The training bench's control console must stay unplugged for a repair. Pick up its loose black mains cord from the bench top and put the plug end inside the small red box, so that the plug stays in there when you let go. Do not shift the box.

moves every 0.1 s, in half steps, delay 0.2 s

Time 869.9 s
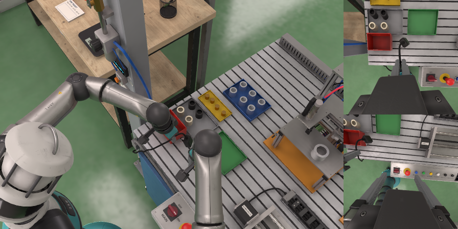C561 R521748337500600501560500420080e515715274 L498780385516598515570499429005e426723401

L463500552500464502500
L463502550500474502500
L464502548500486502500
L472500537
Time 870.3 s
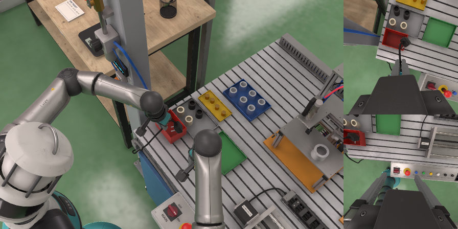C561 R521748337500600501560500420080e515715274 L490780396511598518587499450005e419722405

L483500525
L492500511
L497500504
hold
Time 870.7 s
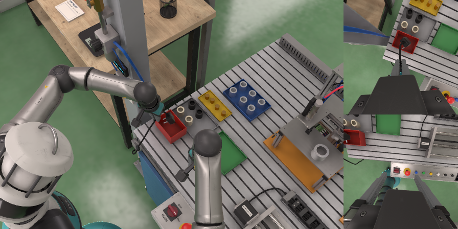C561 R520748337500600501560500420080e515715274 L484780404509598518590500456005e413722408

hold
hold
hold
hold
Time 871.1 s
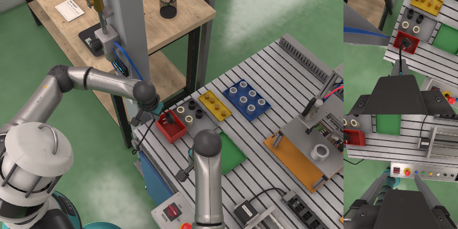C561 R520748337500600500560500420080e515715274 L484780405509598518590500456005e413722408

hold
hold
L505512503
L509526506
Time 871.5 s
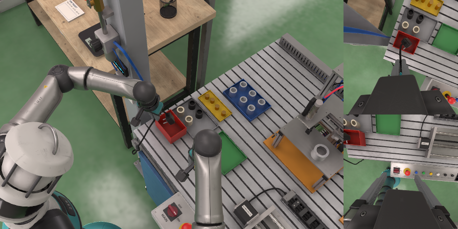C561 R520748337500600500560500420080e515715274 L484780405509598518590500456005e413722408

L509538506
L505544503
L502544500
L500542500
